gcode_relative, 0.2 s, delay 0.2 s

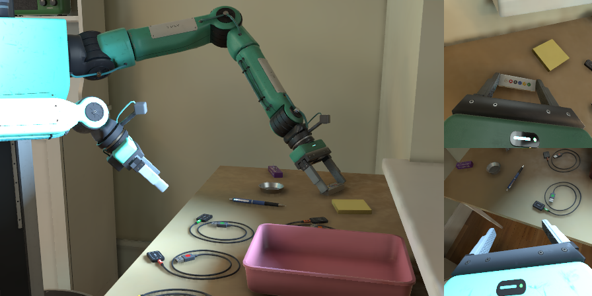R 508 244 81, 19 66 -72, 96 -28 -1, 104. L 612 690 23, 67 20 -71, 27 -96 -1, 80. Camera 1492 -207 392, -82 52 -22, 54 84 0

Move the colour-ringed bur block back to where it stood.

T2 G91 G1 X-0.3 Y-0.5 Z0.2 A0.0 B0.2 C0.0 S103.8
